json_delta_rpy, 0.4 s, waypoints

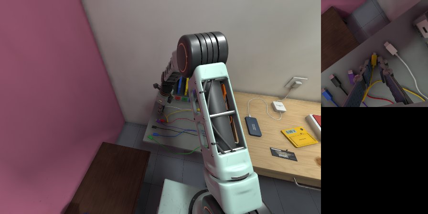R 527 283 25, 4 14 -99, 95 -30 0, 19. Base. Camera -5 154 697, 63 16 -76, 24 -97 0

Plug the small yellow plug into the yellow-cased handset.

{"arm": {"position": {"x": -2.9, "y": -9.7, "z": -0.4}, "rotation": {"roll": 26.8, "pitch": -7.9, "yaw": -2.1}}, "base": {"forward": 0.1, "left": 0.0, "turn_left": 0.0}}
